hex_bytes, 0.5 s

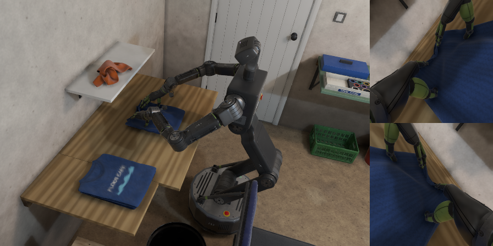R -123 1302 1669, -9 100 -1, -97 -9 -22, 86, tips 15 29 124, 24 127 113, 4 133 118, -15 129 112, -34 116 94. L -174 1302 1492, -7 99 8, 66 10 -74, 82, tips 15 -31 124, 23 -124 115, 4 -133 117, -15 -129 112, -33 -113 96. Base. Camera 1327, 5 65 76, 100 -7 0

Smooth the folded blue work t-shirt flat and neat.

7FD8286718287FF81C1948008008008008008008008008008008008008008008008017E168B800800800256800800800800800800800800800800800800800800800800800800
